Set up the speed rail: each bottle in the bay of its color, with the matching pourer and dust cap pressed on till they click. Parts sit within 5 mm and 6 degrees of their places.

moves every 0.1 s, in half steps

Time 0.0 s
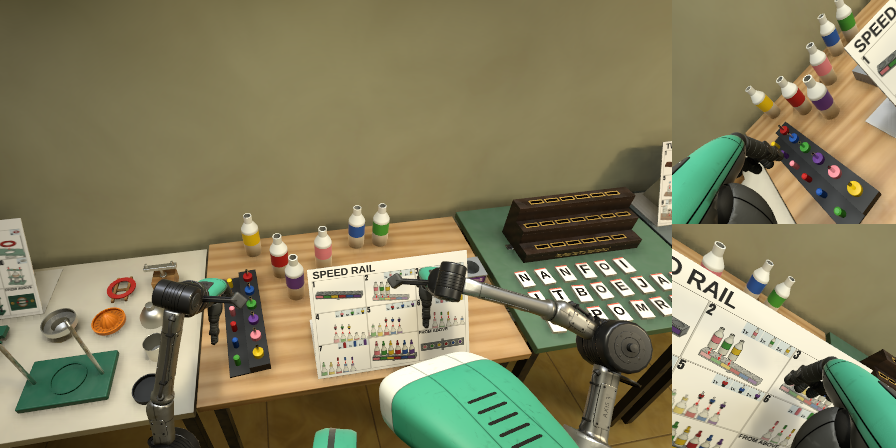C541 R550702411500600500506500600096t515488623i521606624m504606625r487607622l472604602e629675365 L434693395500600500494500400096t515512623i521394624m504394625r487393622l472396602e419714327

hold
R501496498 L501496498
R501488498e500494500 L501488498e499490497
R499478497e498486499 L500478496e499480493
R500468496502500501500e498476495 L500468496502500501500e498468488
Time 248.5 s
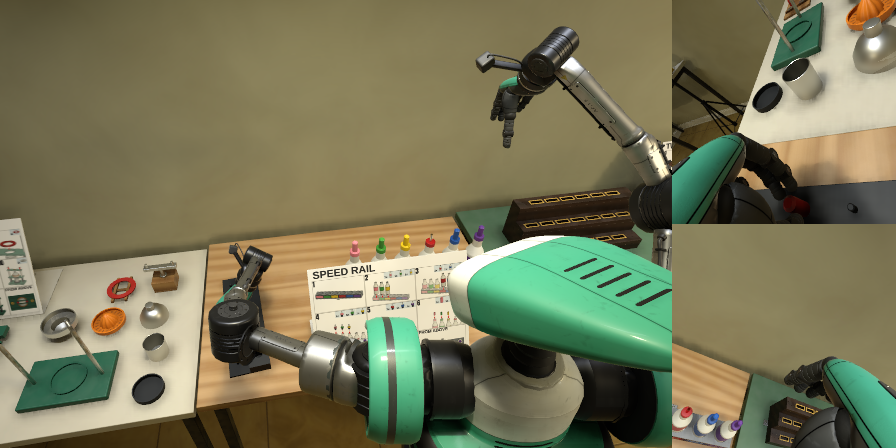C541 R586610455501600499510501600096t515488623i521606624m504606625r487607622l472604602e640612391 L424751433500600500574500567018t515471624i524437625m507438625r490460566l478461559e449671371

Lt500497500i500504500m500504500
Lt500497500i500504500m500504500
Lt500497500i500504500m500505500
Lt500497500i500504500m500505500
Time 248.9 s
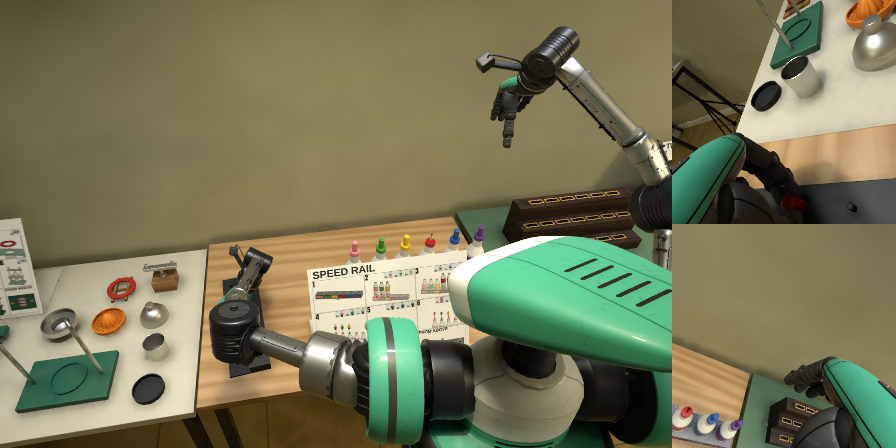C541 R586610455501600499510501600096t515488623i521606624m504606625r487607622l472604602e640612391 L424751433500600500574500567012t515468624i524442625m507442625r490460566l478461559e449672371

Lt500501500i500505500m500499500
Lt500497499i500501499m500502499
Lt501488496i499503498m499505497r500499498l501500499
L500496500r500500497l501500497
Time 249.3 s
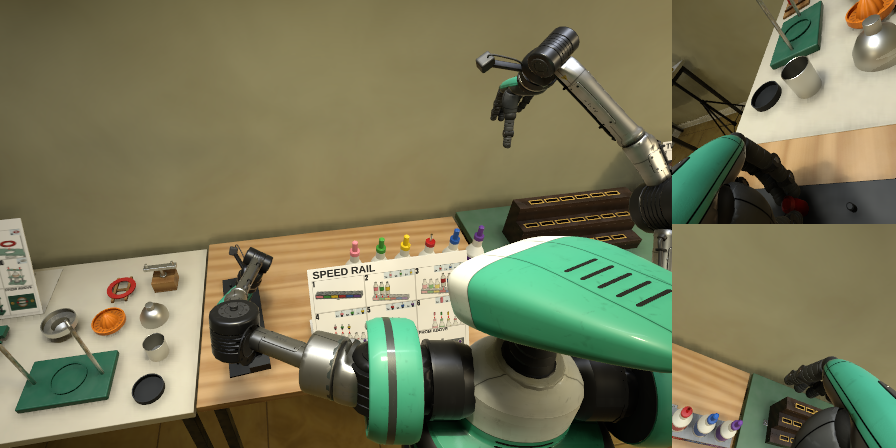C541 R586610455501600499510501600096t515488623i521606624m504606625r487607622l472604602e640612391 L424751433500600500574500567009t515468624i524444625m506444625r490460566l478461559e449672371

L500482500500502500500t501490497r500500497
L501466503500508500500t501490497i499505498m500505498r500500497
L511454514500516500500t501488497i499506498m500506498r500500497l501500498
L521450527500524500500r500500497l501499498
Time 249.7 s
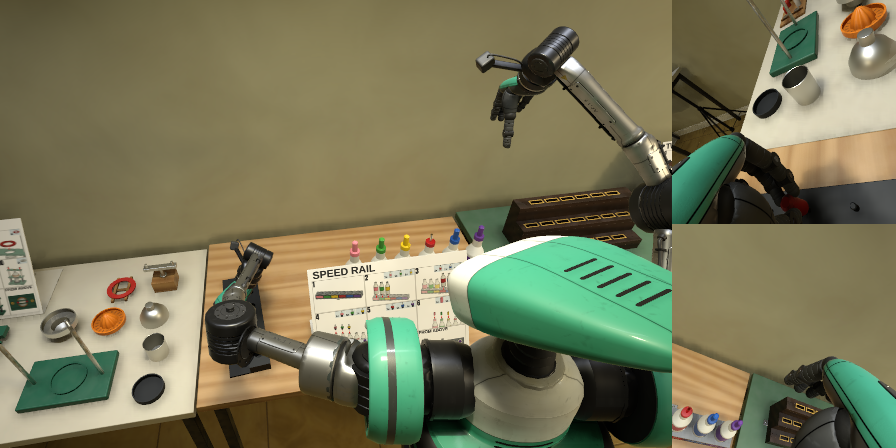C541 R586610455501600499510501600096t515488623i521606624m504606625r487607622l472604602e640612392 L424747433500600500577500564008t515466623i524444625m506444625r490460562l479460556e448670369

L540448548500528500500m500506497r500500497l500499498
L555450564499530502500m500507497r500499497l500500498
L566452573499532502500t501488496i498507498l500500498
L570456574500532500500t500488496i498506498r500499498l500499498
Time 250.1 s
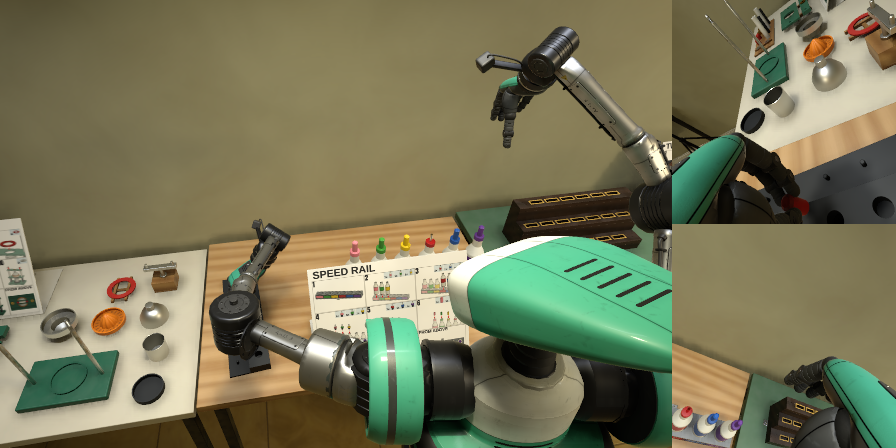C541 R586610455501600499510501600096t515488623i521606624m504606625r487607622l472604602e640612391 L435735446499600500590501544007t516466624i524444625m507444625r490459558l479460553e451668375

L573458573500532500500r500499498e529490548
L574460570500530500500i499506498l500499499e532488547
L578460565500530500500e535490546
L582462562500532500500r499499499e535490544
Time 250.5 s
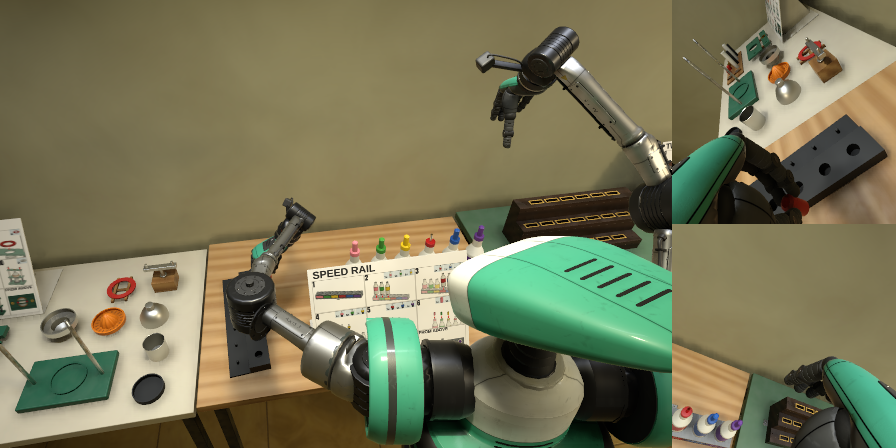C541 R586610455501600499510501600096t515488623i521606624m504606625r487607622l472604602e640611391 L450726462499600499597501522007t515466624i524444625m507444625r490458557l478459552e457666385

L587464560500532500500
L589464556502532501500
L590464553503532499500
L593464547501530498500
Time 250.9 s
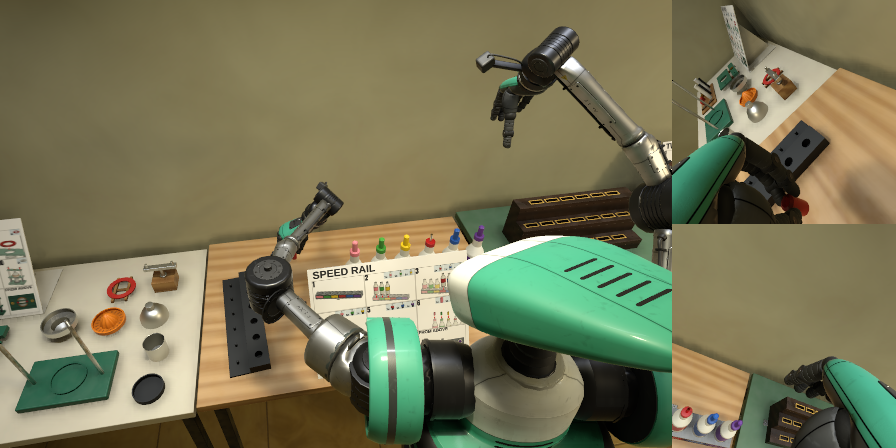C541 R586610455501600499510501600096t515488623i521606624m504606625r487607622l472604602e640612391 L469719475499600500600501499007t515466624i524444625m507444625r490458556l478458551e465664394

L596466540500530500500
L599466537500532500500e545482533
L602468532500532500500e543480527
L602468525502530501500
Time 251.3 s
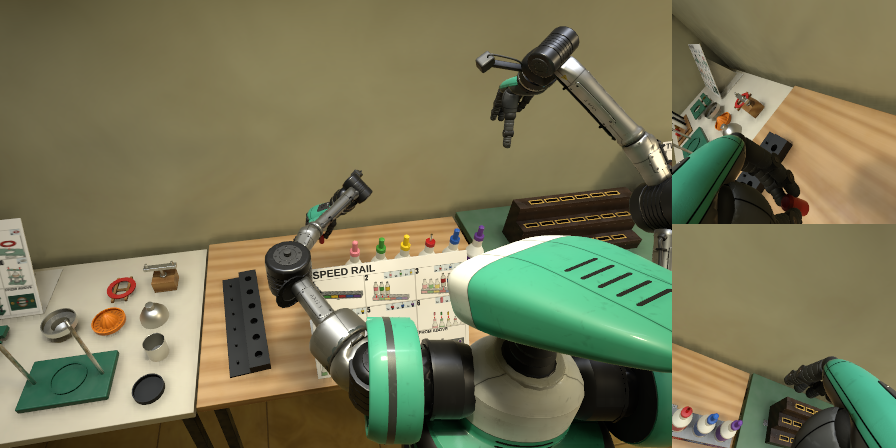C541 R586610455501600499510501600096t515488623i521606624m504606625r487607622l472604602e641611391 L487712483500600499598500479007t515466624i524444625m507444625r490458556l478458551e475661401

L603470519500530500500
L605470515501532498500
L607472510501532498500
L608474504500532500500e541484516
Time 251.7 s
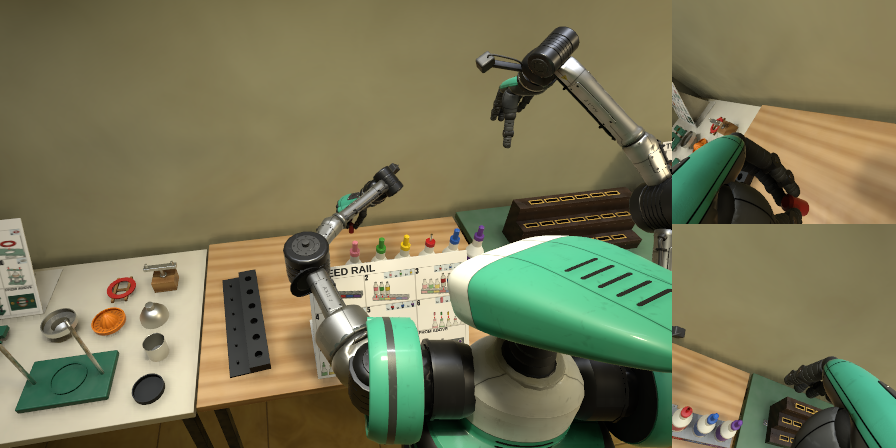C541 R586610455501600499510501600096t515488623i521606624m504606625r487607622l472604602e640611391 L512705488500600499589500454007t515466624i524444625m507444625r490458556l478458551e484660407

L608474497500532500500e540482513
L607476490500532500500e542486514
L607478486501530498500e544490515
L608480484501530498500e545492513
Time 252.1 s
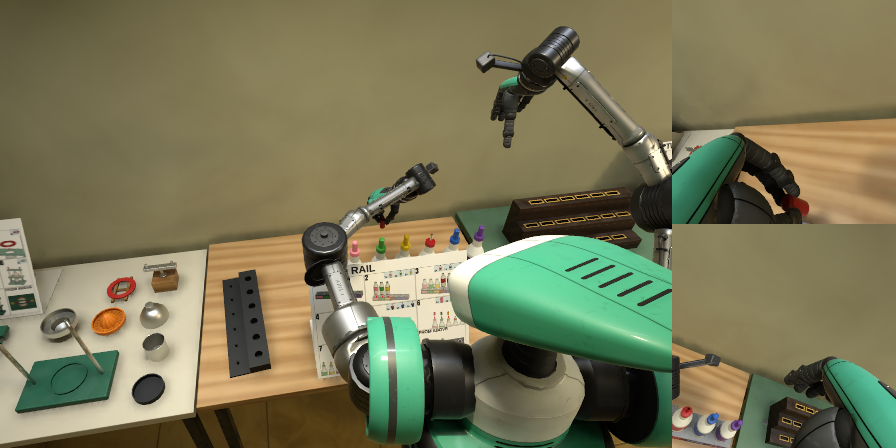C541 R587610455501600499510501600096t515488623i521606624m504606625r487607622l472604602e641611391 L535700487499600500576500435007t515466624i524444625m507444625r490458556l478458551e493656410

L607484479500532500500e545494511
L605486474500532500500e544492509
L600492472500532500500e541496507
L589498471501530498500e534500506
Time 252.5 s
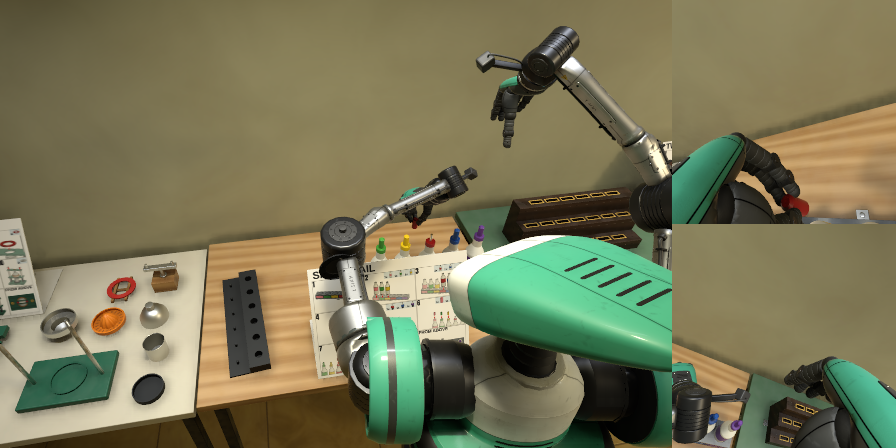C541 R587610455501600499510501600096t515488623i521606624m504606625r487607622l472604602e640611391 L558698483499600500559500419007t515466624i524444625m507444625r490458556l478458551e503655412

L564508478501524498500e523504503
L539512486500518500500
L518510493
hold
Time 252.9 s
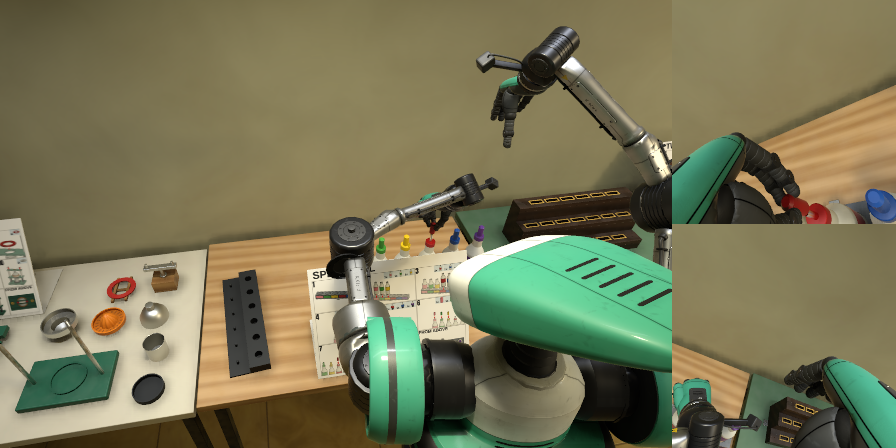C541 R586610455501600499510501600096t515488623i521606624m504606625r487607622l472604602e641611391 L568700479499600500547500412007t515466624i524444625m507444625r490458556l478458551e506656413

L500500500501500498500
hold
hold
hold
L499498497497500503500
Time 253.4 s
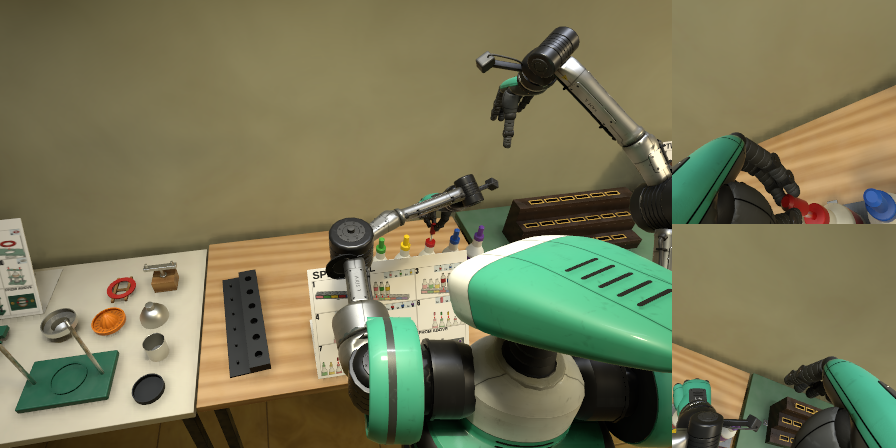C541 R586610455501600499510501600096t515488623i521606624m504606625r487607622l472604602e641611391 L568700479500600500547500412007t515466624i524444625m507444625r490458556l478458551e506656413

L498500495496500505500
L499502497
L501506498
L500510500
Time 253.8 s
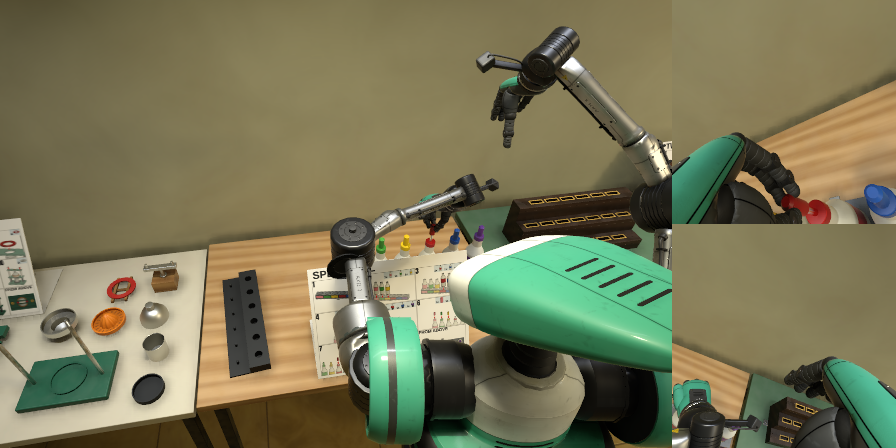C541 R587610455501600499510501600096t515488623i521606624m504606625r487607622l472604602e641611391 L568700479498600498547500412007t515466624i524444625m507444625r490458556l478458551e507656413

L500512500
L500510500
L500510500
L498510499
